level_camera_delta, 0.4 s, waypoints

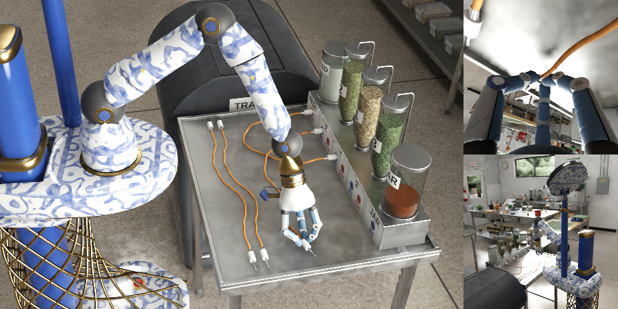R 197 1179 1107, 21 90 -37, 87 1 49, 6, tips 0 -14 145, 6 7 142, -3 10 143. Base. Camera 1205, 1 63 77, 100 -2 0

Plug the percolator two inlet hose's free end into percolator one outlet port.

R506462541500469499513t500526484i476483479m522480478 B500500500
